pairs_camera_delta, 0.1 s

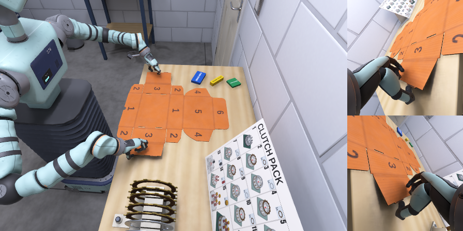R -143 154 808, 16 64 75, 84 -49 23, 25, tips 10 13 91, 14 65 91, 5 36 62. L -107 -246 1137, 16 63 76, -76 -41 50, 25, tips 10 -13 91, 14 -65 92, 5 -36 62. Base. Camera 745, -1 -64 -77

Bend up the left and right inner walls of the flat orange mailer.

R: position x=+0 y=-17 z=-2 rotation rx=-3.6 ry=+0.0 rz=+0.7 grip=-3 thumb thumb_x=+12 thumb_y=+3 thumb_z=-2 index index_x=+0 index_y=+0 index_z=+0 middle middle_x=+0 middle_y=+0 middle_z=+0 | L: position x=-2 y=+0 z=-17 rotation rx=+3.6 ry=-0.1 rz=-0.6 grip=-4 thumb thumb_x=+13 thumb_y=-4 thumb_z=-3 index index_x=+0 index_y=+0 index_z=+0 middle middle_x=+0 middle_y=+0 middle_z=+0 | base forward=+0 left=+0 turn_left=+0.0
